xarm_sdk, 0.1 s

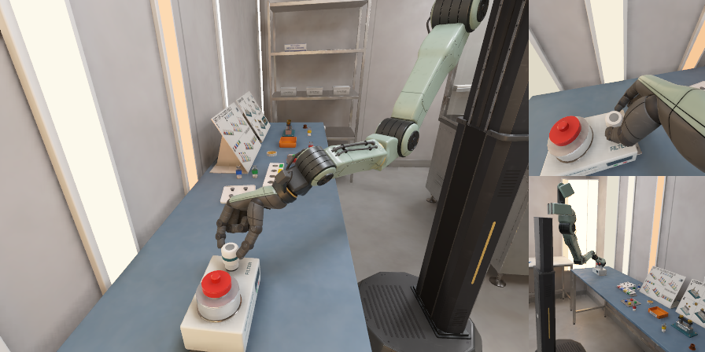R 702 464 128, 34 51 -79, 84 -55 0, 24, tips 20 26 149, 20 86 150, 8 54 76, -14 52 68. Base. Camera 576 963 532, 8 -91 -41, -100 -7 -4
arm.set_servo_cartesian([702.3, 463.6, 128.4, 179.9, -37.8, 56.8])
arm.set_gripper_position(178)
arm.move_thumb(19.9, 26.5, 148.5)
arm.move_index(20.1, 85.8, 149.8)
arm.move_middle(8.4, 53.7, 76.2)
arm.move_ring(-14.1, 51.9, 67.7)
base.move(0.0, 0.0, 0.0)

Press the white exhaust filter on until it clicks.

arm.set_servo_cartesian([703.3, 463.6, 138.1, 179.9, -37.8, 56.8])
arm.set_gripper_position(184)
arm.move_thumb(19.9, 26.8, 148.6)
arm.move_index(20.1, 86.7, 149.8)
arm.move_middle(7.9, 53.2, 83.2)
arm.move_ring(-13.6, 49.4, 74.2)
